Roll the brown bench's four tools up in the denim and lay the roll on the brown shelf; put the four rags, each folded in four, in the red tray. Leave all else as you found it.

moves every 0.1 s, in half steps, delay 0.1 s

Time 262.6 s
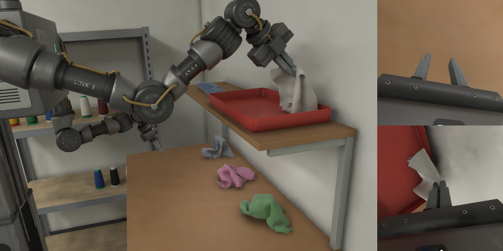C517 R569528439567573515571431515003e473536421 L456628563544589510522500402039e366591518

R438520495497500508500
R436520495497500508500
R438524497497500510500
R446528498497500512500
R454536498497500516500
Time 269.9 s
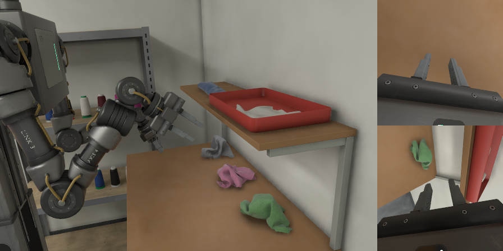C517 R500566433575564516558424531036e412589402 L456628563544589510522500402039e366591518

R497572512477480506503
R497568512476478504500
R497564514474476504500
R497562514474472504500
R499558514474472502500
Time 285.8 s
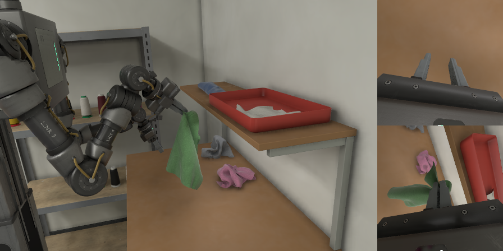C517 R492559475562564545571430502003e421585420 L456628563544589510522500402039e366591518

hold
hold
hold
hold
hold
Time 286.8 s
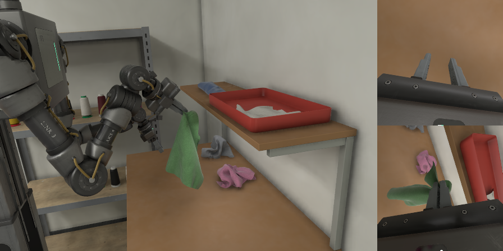C517 R492559475562564544571430502003e421585420 L456628563544589510522500402039e366591518

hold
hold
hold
L501498492502508500500
L501496486502516502500
L501496488e502500496
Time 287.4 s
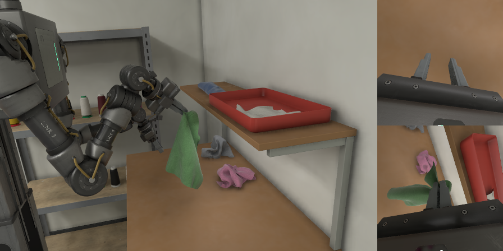C517 R492559475562564544571430502003e421585420 L456628562544589509518501402039e366591518

L500498494500504500500e495502510
Le490504519
Le494502520
Le498502520
L502498500500502500503e500502520
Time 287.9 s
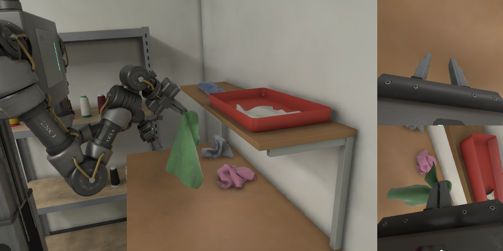C517 R491559475562564545571430502003e421585420 L456628561544589507515501401039e365591521

L503496488500512500500e514498497
L504492474500524500500e535492463
L502494474500522500500e537494465
L501498486500512500500e522498498
Le510502525
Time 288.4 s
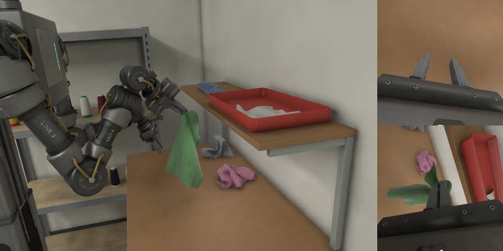C517 R492559475562564544571430502003e421585420 L457627557545589503502502400042e369591519

L500500502e505502535
L500500502500500502500e505502539
Le503502544
Le500502552
Le497500560
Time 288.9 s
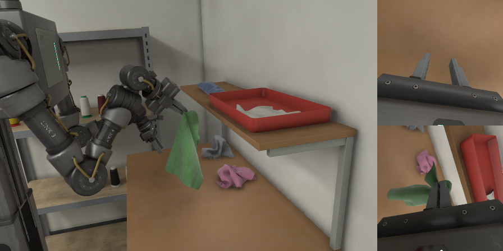C517 R492559475562564544571430502003e421585420 L457627557544590503502502400042e370591529

Le495498570
Le492496578
Le489490585
Le489484589
Le491478594
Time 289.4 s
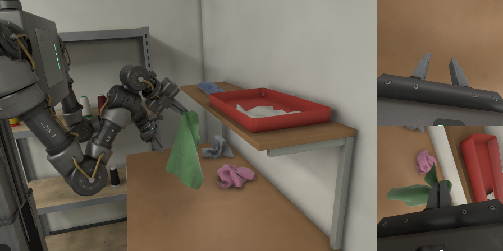C517 R492559475562564545571430502003e421585420 L457627557544590503502502400042e367590548

Le495474594
Le499468592
Le503462592
Le509456589
L500498496500506498500e514456579
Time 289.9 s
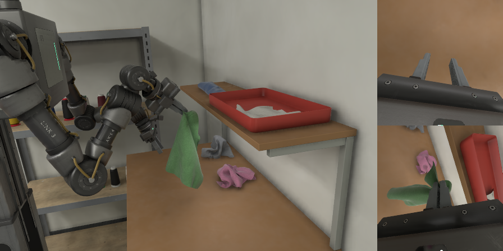C517 R492559475562564545571430502003e420585420 L457627557544590503502502400042e367582571

L503494482498518498500e516466557
L504492468498530498503e514480531
L505490462498534496500
L505490460498534494500
L507490462496534494500
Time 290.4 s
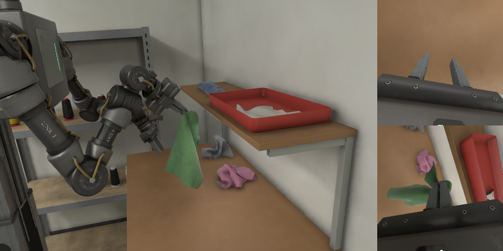C517 R492559475562564544571430502003e421585420 L458625550546589493481502402045e370575584

L507490462495532492503
L509490463495532490500
L507490460493532487500
L509490463493530487500
L507490462493526485503
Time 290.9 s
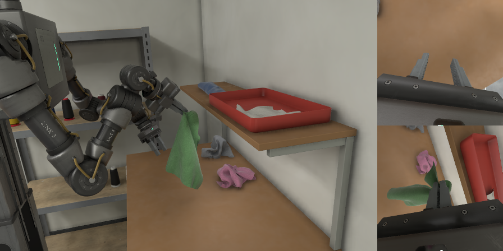C517 R492559475562564544571430502003e421585420 L460623540549584475454501411048e370575584

L509490463491526483500
L507492460491526483500
L509492463489524481500
L509490461487522481503
L511490461486520479500
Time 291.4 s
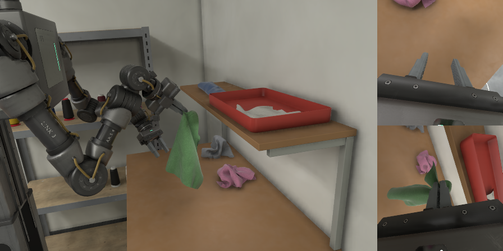C517 R492559475562564545571430502003e421585420 L462621531553573457435503424054e368576583

L511490461486518477500
L511490461484518475500
L513488463482516475504
L515490463482512475500
L515490463480510472500
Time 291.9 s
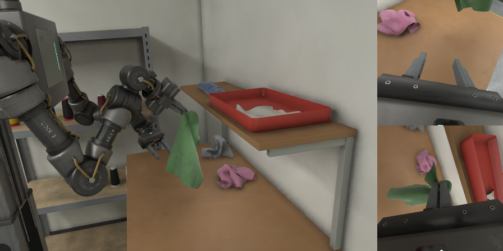C517 R492559475562564545571430502003e421585420 L465618521558556441425507434058e365579579

L515488463478508472500
L513488467480506474500
L510492475484504479500
L507494485489502485503
L503496492
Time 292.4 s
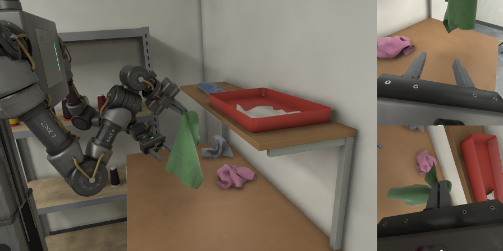C517 R492559475562564544571430502003e421585420 L469615513563531429423514438058e364582573

hold
hold
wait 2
R500500500496496496500
R500500500490490493500
R500500500483484489500
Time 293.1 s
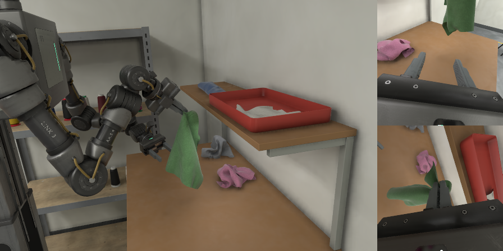C517 R492559475563564545570429503003e421585420 L469615512564528428423515437061e364583572

R500500502479480486500
R500500502477478484500
R498500502479476484500
R498498502477476482500
R498498502477476482500 L500500500
